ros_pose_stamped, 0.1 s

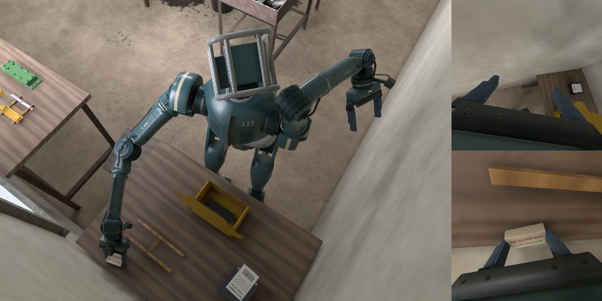R 686 -328 817, 50 1 -86, -3 100 -1, 69. L 5 437 1291, 48 43 -76, 78 -60 16, 110. Base. Camera 678 202 2227, -40 -17 -90, -34 94 -2
right_pose: {position: {x: 0.6860, y: -0.3278, z: 0.8167}, orientation: {x: -0.013, y: 0.965, z: 0.000, w: 0.260}}
right_gripper: {position: 0.0688}
left_pose: {position: {x: 0.0052, y: 0.4371, z: 1.2908}, orientation: {x: -0.831, y: -0.438, z: -0.334, w: 0.082}}
left_gripper: {position: 0.1100}
base: {forward: 0.0000, left: 0.0000, turn_left: 0.000}

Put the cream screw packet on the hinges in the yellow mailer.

right_pose: {position: {x: 0.6859, y: -0.3263, z: 0.8387}, orientation: {x: -0.013, y: 0.965, z: 0.000, w: 0.261}}
right_gripper: {position: 0.0589}
left_pose: {position: {x: 0.0051, y: 0.4371, z: 1.2909}, orientation: {x: -0.831, y: -0.437, z: -0.334, w: 0.082}}
base: {forward: -0.0001, left: 0.0000, turn_left: 0.000}
